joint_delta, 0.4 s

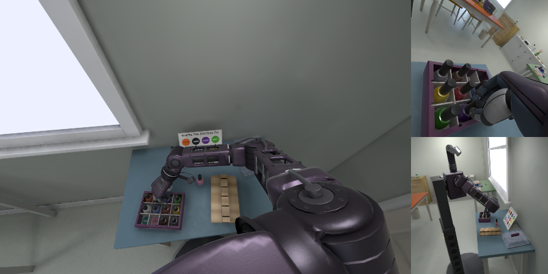R joints 40 30 -74 96 76 -57 -53, 357 18 78, 0 1 -100, -26 97 1, 9, tips 13 29 104, 20 50 105, 5 50 105, -9 36 47, -19 35 43. Torso joints 806. Base. Camera 116 -36 719, 54 -27 -80, -46 -89 0

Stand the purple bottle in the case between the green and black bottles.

R499500499499499500500499t500499500i500501500m500501500r500500500l500500500 B500500500
